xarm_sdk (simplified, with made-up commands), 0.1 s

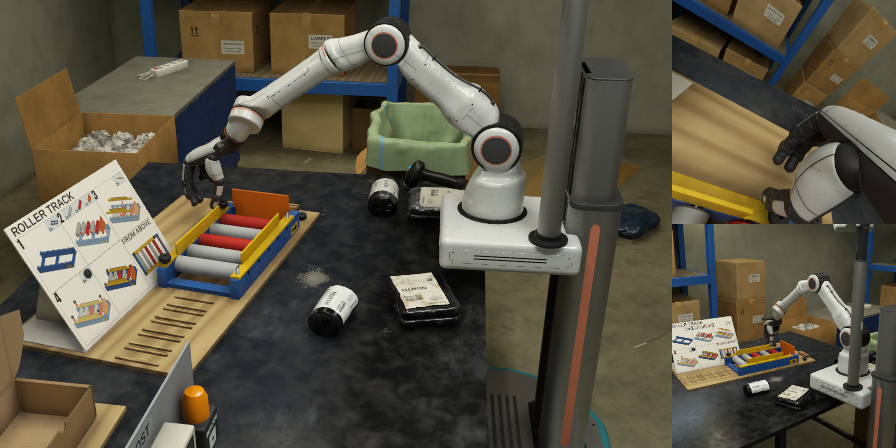R 825 -97 95, 2 0 -100, 94 -35 2, 37, tips 26 37 177, 34 95 178, 9 96 178, -14 57 93, -31 55 85. Base. Camera 207 1901 977, 12 -90 -42, -99 -13 0
arm.set_servo_cartesian([824.7, -96.6, 95.1, 179.0, -0.2, 69.5])
arm.set_gripper_position(230)
arm.move_thumb(26.3, 37.1, 177.4)
arm.move_index(33.9, 95.0, 178.4)
arm.move_middle(8.9, 95.6, 178.3)
arm.move_ring(-13.8, 56.8, 93.2)
arm.move_little(-30.6, 55.1, 84.8)
base.move(0.0, 0.0, 0.0)

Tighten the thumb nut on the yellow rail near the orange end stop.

arm.set_servo_cartesian([820.0, -119.6, 94.9, 178.5, -0.2, 69.6])
arm.set_gripper_position(202)
arm.move_thumb(20.3, 42.1, 176.4)
arm.move_index(33.9, 94.9, 178.4)
arm.move_ring(-13.8, 56.9, 92.7)
arm.move_little(-30.4, 55.1, 84.9)
base.move(0.0, -0.1, 0.0)
